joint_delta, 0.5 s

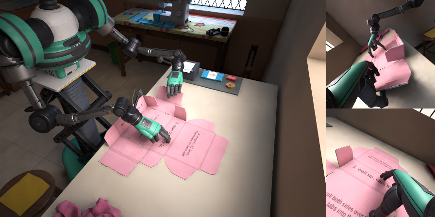R joints 19 12 -20 100 13 -67 29, 541 -97 17, 5 25 -97, 100 -2 4, 96, tips 14 -9 122, 24 104 125, 6 104 125, -10 40 66, -21 39 59. L joints 30 30 -17 83 82 -80 -69, 503 160 39, 5 -24 -97, -17 95 -25, 24, tips 16 -19 107, 17 -73 108, 6 -44 74, -10 -40 66, -21 -39 59. Torso joints 273. Base. Camera 805 -620 697, -30 69 -66, 92 40 0

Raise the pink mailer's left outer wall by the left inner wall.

R499497498479505510496499t502503501i500500500m499502501r500500500l500500500 L577501405529398438584477t502483495i502515495m500500494r500500495l501500496 B500500500
